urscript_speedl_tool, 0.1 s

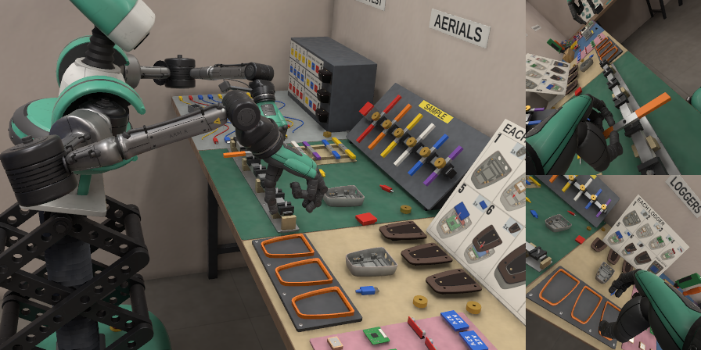R 70 498 940, 0 100 0, 95 0 30, 51, tips 16 14 124, 24 79 125, 6 80 125, -10 40 66, -21 39 60. L 26 608 1430, 2 100 -1, -31 1 95, 2, tips 18 -34 106, 19 -57 108, 6 -45 62, -10 -43 56, -22 -42 51. Base. Camera 670, 1 42 91, 100 -4 0

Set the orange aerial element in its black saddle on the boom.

speedl(in_tool([0.000, 0.000, 0.000, 0.00, 0.00, 0.00]), a=5) # right
rq_move(120) # right
set_thumb([0.000, 0.000, 0.000]) # right
set_index([0.000, 0.000, 0.000]) # right
set_middle([0.000, 0.000, 0.000]) # right
set_ring([0.000, 0.000, 0.000]) # right
set_little([0.000, 0.000, 0.000]) # right
speedl(in_tool([0.000, -0.003, 0.016, 0.00, 0.00, 0.00]), a=5) # left
rq_move(255) # left
set_thumb([0.000, 0.000, 0.000]) # left
set_index([0.000, 0.000, 0.000]) # left
set_middle([0.000, 0.000, 0.000]) # left
set_ring([0.000, 0.000, 0.000]) # left
set_little([0.000, 0.000, 0.000]) # left
set_base([0.000, 0.000, 0.00])
